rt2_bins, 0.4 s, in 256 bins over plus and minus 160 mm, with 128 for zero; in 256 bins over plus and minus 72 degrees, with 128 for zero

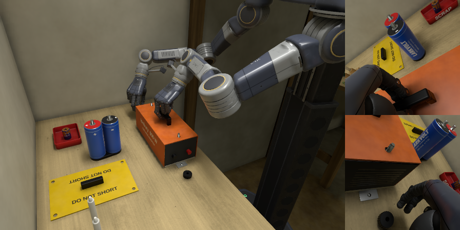R 548 -279 56, 1 -1 -100, 46 89 0, 44, tips 15 18 124, 23 76 125, 6 76 125, -10 40 66, -22 39 59. L 458 -63 131, 0 0 -100, -90 -43 0, 6, tips 15 -35 125, 24 -55 126, 7 -56 125, -10 -42 57, -21 -41 52. Base. Camera 566 731 611, -15 -84 -51, -99 16 3

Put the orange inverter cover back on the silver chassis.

0 128 128 128 128 128 128 139 128 128 128 128 128 128 128 128 128 128 128 128 128 128 128 128 128 126 128 128 128 255 127 131 129 129 125 129 129 127 129 128 128 128 128 128 128 128 128 128
